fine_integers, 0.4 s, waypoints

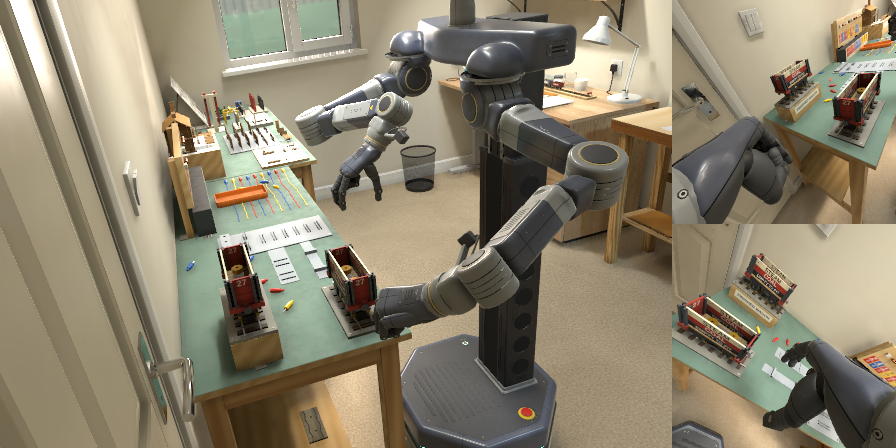R 337 29 202, 0 0 -100, 100 0 0, 80, tips 15 -1 125, 23 95 125, 7 95 125, -10 40 66, -21 39 60. L 432 469 145, 2 -39 -92, -84 49 -23, 0, tips 21 -44 81, 17 -48 125, 6 -44 74, -10 -40 66, -22 -39 60. Base. Camera 692 1175 719, -22 -87 -43, -95 29 -11
33688,2920,20205,22171,22238,-25,8036,1504,-71,12453,2345,9466,12532,663,9463,12485,-978,4041,6612,-2093,3880,5963,43225,46901,14518,13987,-25612,5329,0,2070,-4426,8059,1714,-4802,12460,583,-4390,7420,-1011,-4021,6621,-2212,-3904,5987,0,0,0

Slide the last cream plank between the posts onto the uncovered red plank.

done
